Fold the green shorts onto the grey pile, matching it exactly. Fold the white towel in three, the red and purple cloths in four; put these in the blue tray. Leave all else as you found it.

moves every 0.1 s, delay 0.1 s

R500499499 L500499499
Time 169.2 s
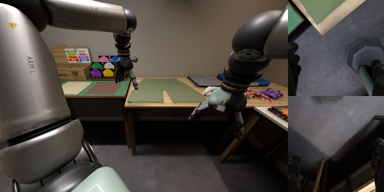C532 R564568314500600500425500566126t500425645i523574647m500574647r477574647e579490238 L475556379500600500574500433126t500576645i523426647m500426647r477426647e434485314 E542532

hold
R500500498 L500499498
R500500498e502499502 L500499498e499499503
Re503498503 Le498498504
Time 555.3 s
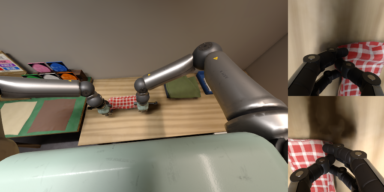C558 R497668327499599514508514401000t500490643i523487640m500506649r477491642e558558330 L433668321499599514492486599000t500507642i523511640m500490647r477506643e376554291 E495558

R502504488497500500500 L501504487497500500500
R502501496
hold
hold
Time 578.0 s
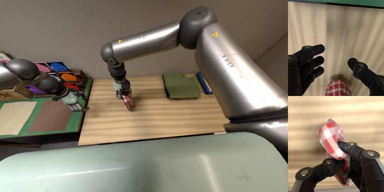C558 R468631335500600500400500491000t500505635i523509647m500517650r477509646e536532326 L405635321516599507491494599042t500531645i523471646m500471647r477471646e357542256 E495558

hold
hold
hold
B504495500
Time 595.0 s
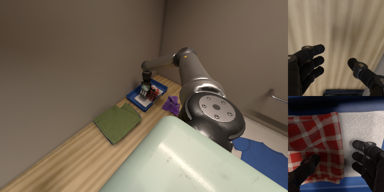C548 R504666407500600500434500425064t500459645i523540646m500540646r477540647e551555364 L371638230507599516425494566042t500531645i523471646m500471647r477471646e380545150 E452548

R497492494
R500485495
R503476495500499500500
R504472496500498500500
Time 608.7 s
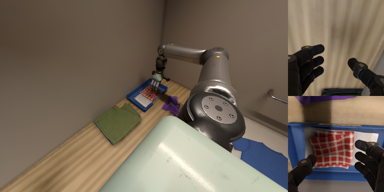C548 R525638405496600504449502414065t500458645i523540646m500540646r477540646e580551353 L373638236505598517423493564046t500532645i523469646m500469647r477469646e377544155 E452548

R486495478501483500500t500505500i500495500m500495500r500495500 L515497531501494502500m500499500
R486495478502483500500t500505500i500495500m500495500r500495500 L515497531501494502500
R486494477502483501500t500504500i500495500 L515497530501494502500
R486494476501483501500t500503500i500499500m500499500r500499500 L515496531501494502500
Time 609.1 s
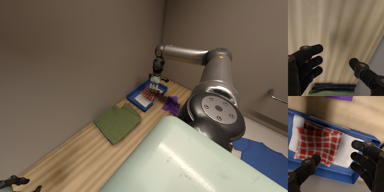C548 R519636395495600506473504404051t500464645i523534646m500533646r477533647e582551352 L380637250500598518418490556048t500533644i523469646m500468647r477468646e373542168 E452548

R486494477501483500500t500509499i500497500m500496500r500496500 L514496530501494502500
R486494477501483500500t500501500i500500501m500500501r500499500 L515496531502494501500e496493538
R486495478501483500500i500498500m500499500 L514497531502494501500
R486494478502483500500i500499500 L514496531501494502500
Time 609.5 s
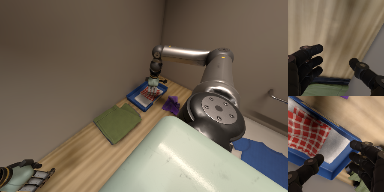C548 R513633386493600506499506400046t500468645i523533647m500532647r477531647e582551351 L386635264496598519413487548048t500533644i523468646m500468647r477468646e371539183 E452548

R486494477502483500500 L515496530501494502500
R486496477502483500500 L514498529501495502500
R487497477502483500500 L512499527500495502500
R486497477502483500500 L512499526499495501500
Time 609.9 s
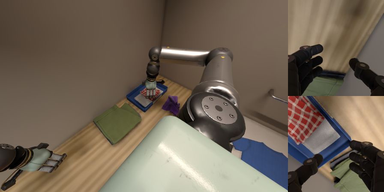C548 R506631376492599508524510404047t500467645i523532646m500532647r477532647e581550352 L391634277492598519410485541048t500533644i523468646m500468647r477468646e371538200 E452548

R486497478502483499500 L513499526500495501500
R486497477503483499500e491496505 L513499526500495501500
R487497477503483500500 L512499526500495501500
R487497478502483500500 L512500526499495501500
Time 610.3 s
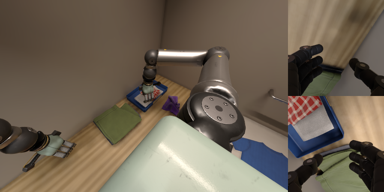C548 R501631367490599510548513413047t500467645i523532646m500532647r477532647e579550353 L397635289489598517407484534048t500533644i523468646m500468647r477468646e374538215 E452548

R486497477502482500500 L513500526499495501500
R486496477503482500500 L512499527500495502500e515498534
R487497477503483499500e486496506 L512499527500495502500
R486497477502483499500e483493508 L512498527500495501500
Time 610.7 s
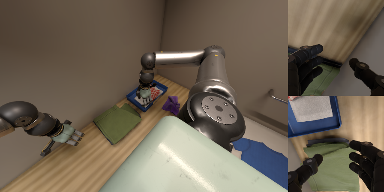C548 R495630358488599511569516430047t500467645i523532646m500532647r477532647e574549356 L402634301486598515405482527048t500533644i523468646m500468647r477468646e381537230 E452548

R487496479502484500500 L512498524500495501500
R492498486501490500500 L507499514
hold
hold
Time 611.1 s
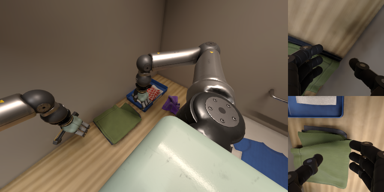C548 R491629352487599511579517442047t500467645i523532646m500532647r477532647e570547357 L405634308484598514404482523048t500533644i523468646m500468647r477468646e385537237 E452548

L500500498
hold
hold
hold
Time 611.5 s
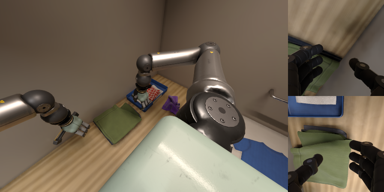C548 R491629352487599511579517441047t500467645i523532646m500532647r477532647e570547358 L405634308484598514404481523048t500533644i523468646m500468647r477468646e385538238 E452548

L499500498
hold
hold
hold
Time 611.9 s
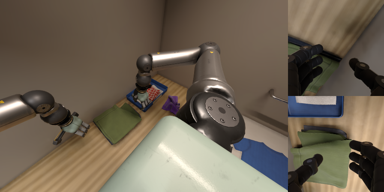C548 R491629352487599511579517441047t500467645i523532646m500532647r477532647e570547358 L405634308484598514404481523048t500533644i523468646m500468647r477468646e385538237 E452548

B500500498
B500500492
B500500483
B500500474
B500500465
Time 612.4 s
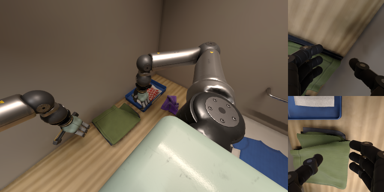C548 R491629352487599511579517441047t500467645i523532646m500532647r477532647e572547357 L405634308485598514404482523048t500533644i523468646m500468647r477468646e385538239 E452548

B500500457
B500500450
B500500444
B500500437
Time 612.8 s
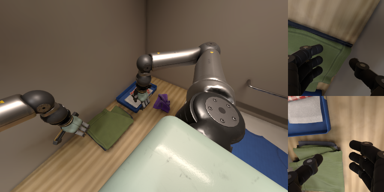C548 R491629352487599511579517441047t500467645i523532646m500532647r477532647e573547356 L405634308484598514404482523048t500533644i523468646m500468647r477468646e385538240 E452548

B500500432
B500500426
B500501423
B500501420
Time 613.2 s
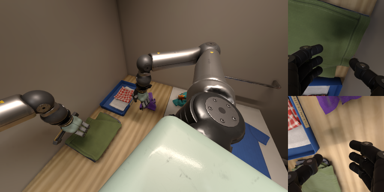C548 R491629352487599511579517441047t500467645i523532646m500532647r477532647e574547355 L405634308484598514404482523048t500533644i523468646m500468647r477468646e385538241 E452548

B500500419
B500500418
B500500418
B500500419
